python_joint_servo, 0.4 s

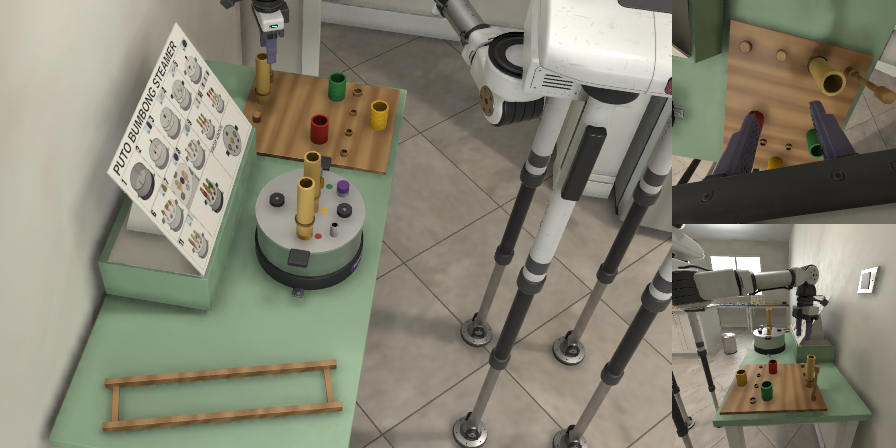R joints 63 97 -83 88 -83 98 0, 767 -181 223, -1 0 -100, 43 -90 -1, 51. Torso joints 626. Base. Camera 437 1314 1481, 6 -63 -77, -99 -16 5
arm.servo_j([1.105, 1.693, -1.442, 1.532, -1.447, 1.708, -0.006])
arm.gripper.move(0.051)
torso.move(0.626)
base.move(0.000, 0.000, 0.000)

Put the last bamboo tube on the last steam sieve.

arm.servo_j([1.083, 1.658, -1.490, 1.354, -1.500, 1.671, -0.172])
